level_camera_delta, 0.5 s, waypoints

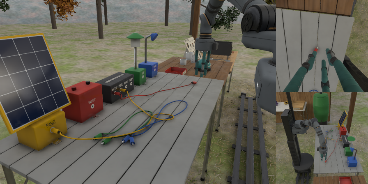R 368 326 1130, 0 100 0, 94 0 35, 40. Base. Camera 1195, 0 36 93, 100 0 0

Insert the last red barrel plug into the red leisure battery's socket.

R487500509500432501500 B500500500
